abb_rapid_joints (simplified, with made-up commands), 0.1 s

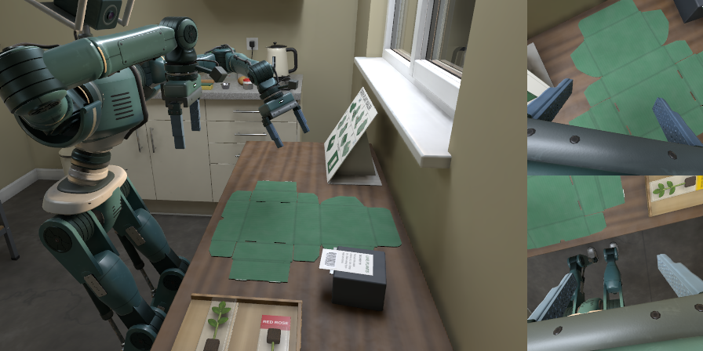R joints 128 57 -102 120 -63 97 -117, 353 -222 348, 0 0 -100, 0 -100 0, 110. L joints 94 39 -93 100 73 -64 25, 565 108 237, 47 -22 -85, -62 -78 -14, 110. Torso joints 425. Base. Camera 619 -1022 618, -12 90 -41, 99 12 -2
T_ROB_R: MoveAbsJ [127.7,56.6,-102.1,119.8,-62.6,96.9,-117.4], v10, fine, tool0;
T_ROB_R: g_MoveTo 110.0;
T_ROB_L: MoveAbsJ [94.0,38.7,-92.7,99.7,73.1,-64.3,25.0], v10, fine, tool0;
T_ROB_L: g_MoveTo 110.0;
Set_torso [424.7];
Set_base [0.0,0.0,0.0];

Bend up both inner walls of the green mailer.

T_ROB_R: MoveAbsJ [127.7,56.6,-102.1,119.7,-62.5,97.0,-117.4], v10, fine, tool0;
T_ROB_L: MoveAbsJ [90.2,41.4,-90.9,96.8,80.5,-73.6,32.9], v400, fine, tool0;
Set_torso [423.7];
Set_base [-0.1,-0.1,0.0];
